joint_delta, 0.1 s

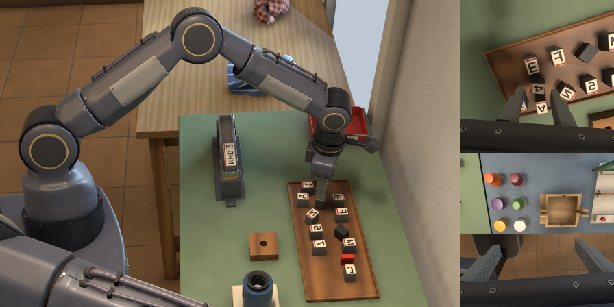R joints 29 1 2 86 -18 83 -27, 346 -460 1127, 0 0 -100, 0 -100 0, 110. L joints 3 59 4 64 -27 60 -13, 615 210 850, 0 0 -100, -44 -90 0, 38. Torso joints 521. Base. Camera 271 -749 1912, 10 71 -69, 99 -14 0

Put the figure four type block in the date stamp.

R500501500499500500500500 L503514497497499488502500 B500500500
